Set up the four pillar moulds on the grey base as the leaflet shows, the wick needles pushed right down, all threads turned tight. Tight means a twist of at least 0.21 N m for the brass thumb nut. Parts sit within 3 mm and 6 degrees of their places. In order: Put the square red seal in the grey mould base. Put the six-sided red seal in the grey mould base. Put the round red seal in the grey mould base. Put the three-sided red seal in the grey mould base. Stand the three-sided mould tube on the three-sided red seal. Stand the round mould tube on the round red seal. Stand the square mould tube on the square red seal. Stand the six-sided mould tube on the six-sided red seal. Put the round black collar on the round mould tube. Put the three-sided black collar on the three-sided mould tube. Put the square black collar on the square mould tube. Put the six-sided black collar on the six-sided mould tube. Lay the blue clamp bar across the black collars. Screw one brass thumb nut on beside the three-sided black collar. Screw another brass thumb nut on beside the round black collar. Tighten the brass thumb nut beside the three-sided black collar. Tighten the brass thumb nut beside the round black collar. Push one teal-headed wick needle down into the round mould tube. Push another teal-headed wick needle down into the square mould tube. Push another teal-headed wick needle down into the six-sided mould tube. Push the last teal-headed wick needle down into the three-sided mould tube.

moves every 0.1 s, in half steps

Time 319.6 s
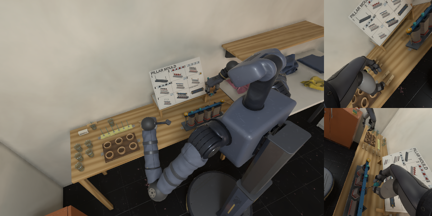C546 R570704471500600500400500496006t516535624i524557625m507556625r490542557l478541552e669681468 L473718410500600500508500400031t516476624i524430625m507430625r490460566l478461559e482709318

hold
hold
Rt500514495i499493497m499493497r500500501
R500500500t501522491i498488496m499489495
R500506500t502526489i498487495m499488494r500501500
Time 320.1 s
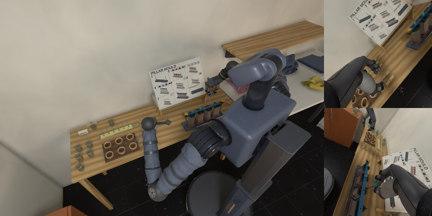C546 R570704471500600500400500496004t515536624i524556625m507555625r490542557l478541552e669681468 L473718410500600500508500400031t516476624i524430625m507430625r490460566l478461559e482709318

R500512500i497487495m499488494r500501499
R503516500l500501499
R503518500m498488494r500500499
R502516501
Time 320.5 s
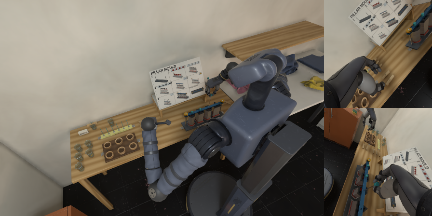C546 R570705471499600500400499496004t515537624i524556625m506554625r490543556l478542551e670682468 L473718410500600500508500400031t516476624i524430625m507430625r490460566l478461559e482709318

hold
hold
Rt502523490i497484493m500493497
Rt501517493i498488495m500495498
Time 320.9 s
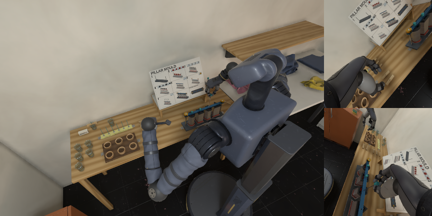C546 R570706471499600500400499496000t515539623i525558626m505551623r490543556l478542551e670682467 L473718410500600500508500400031t516476624i524430625m507430625r490460566l478461559e482709318

Rt500506498i499496498m500499499
Rt501498500i499500500m500503500
Rt501496501i499502500m500504501
R502506501t501495501i499502500m500505501
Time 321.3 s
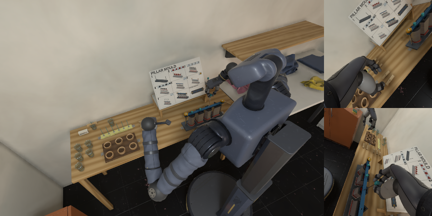C546 R570707471499600500400499496004t515537623i525561626m505551623r490543556l478542551e670682467 L473718410500600500508500400031t516476624i524430625m507430625r490460566l478461559e482709318

R500492500t500495500i499503499m500506501
R499478502t500490501i500508500m500515502r500499502l501498502
R495468503i499508500m501515502r500498506l500499503
R492468504t500493501i499505500m501511501r500499505l501498506
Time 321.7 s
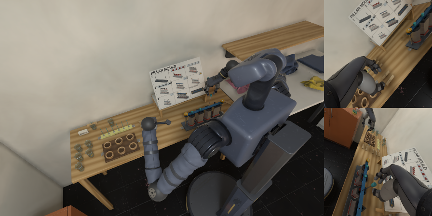C546 R570702472500600500400500496025t515528624i524569626m505567625r490541560l478541553e669681469 L473718410500600500508500400031t516476624i524430625m507430625r490460566l478461559e482709318

R495478503m501504501r500499503l500499503
R497492503i500499500r500500502
R499498502r500500502l500500502
Rr500500502
Rr500500502
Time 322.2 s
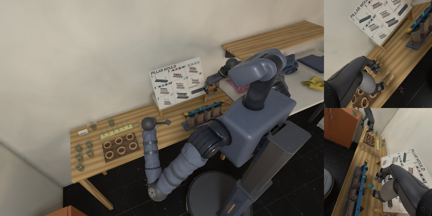C546 R569700472500600500400500496028t515526624i524568626m506568626r490541564l478540558e667681470 L473718410500600500508500400031t516476624i524430625m507430625r490460566l478461559e482709318

Rr500500502l501500502
hold
Rr500499501
Rt501508500i497494500m498494500r500499501
Rt501513500i498494501m498493501
Rt501514499i498494500m498493500
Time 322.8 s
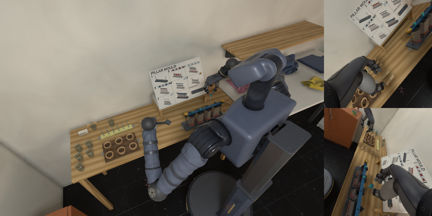C546 R569700472500600500400500496018t516532625i522564626m504564626r490540566l479540559e667681470 L473718410500600500508500400031t516476624i524430625m507430625r490460566l478461559e482709318

Ri500494500m500492499
Ri499492499m500491498
Rt500502500i499492499m500492498
Ri499493498
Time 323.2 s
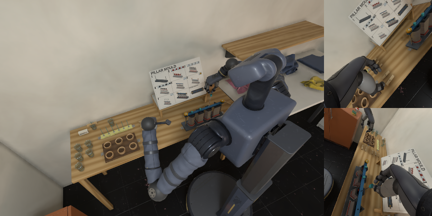C546 R569700472500600500400500496000t516540624i521556625m504554625r490540566l479540559e667681470 L473718410500600500508500400031t516476624i524430625m507430625r490460566l478461559e482709318

hold
Ri500498499
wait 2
R505506491
R507514485
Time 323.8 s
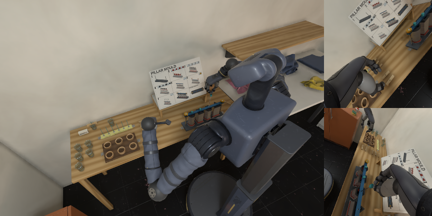C546 R569700472500600500400500496000t516540624i521553624m504552624r490540566l479540559e667681470 L473718410500600500508500400031t516476624i524430625m507430625r490460566l478461559e482709318

R505516488501500498500
R504514495
R501514498t500501500i500498500
R500514503i500496499
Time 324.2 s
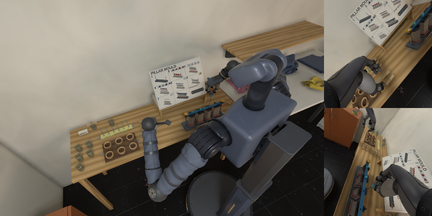C546 R570702470500600501400500496000t516541624i521553625m504552624r490540566l479540559e668681469 L473718410500600500508500400031t516476624i524430625m507430625r490460566l478461559e482709318

R499516507
R500518510t499502500i500495498
R500518510t499503499
R500522510
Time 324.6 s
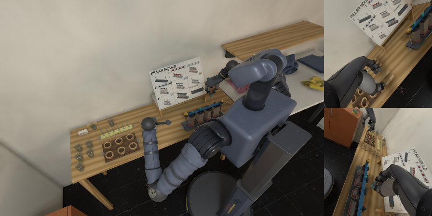C546 R570702471500600501400500496000t516541624i521552625m504552624r490540566l479540559e668681469 L474718410500600500508500400031t516476624i524430625m507430625r490460566l478461559e482709318

R502536507
R502552504
R503560503
R502562501
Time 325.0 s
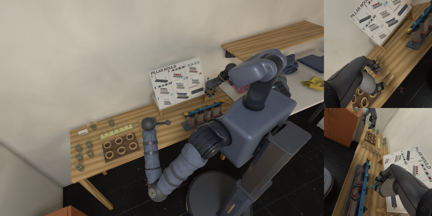C546 R570709472500600501400500496000t515541624i521551624m504552624r490540566l479540559e670683467 L473718410500600500508500400031t516476624i524430625m507430625r490460566l478461559e482709318

R502564501
R502564504
R503562503
R502558501
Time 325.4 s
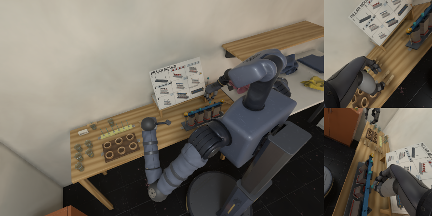C546 R570719472500600501400500496000t515541624i521551624m504552624r490540566l479540559e671686464 L473718410500600500508500400031t516476624i524430625m507430625r490460566l478461559e482709318

R502542501
R503524503
R503500503
R502484501
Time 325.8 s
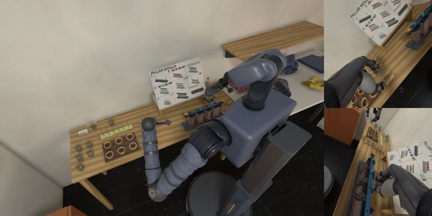C546 R570722472500600501400500496000t515541624i521551624m504552624r490540566l479540559e671687464 L473718410500600500508500400031t516476624i524430625m507430625r490460566l478461559e482709318

R499482502t500501500i499500500
R500490500t500501500
hold
hold
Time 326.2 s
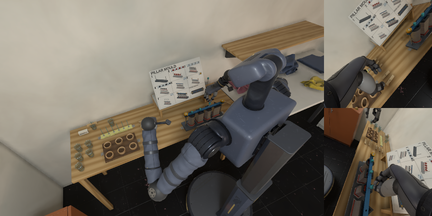C546 R570720472500600501400500496000t515541624i521552625m504552624r490540566l479540559e671686464 L473718410500600500508500400031t516476624i524430625m507430625r490460566l478461559e482709318

R504510498
R507520498
R505522497
R501516498499498502500
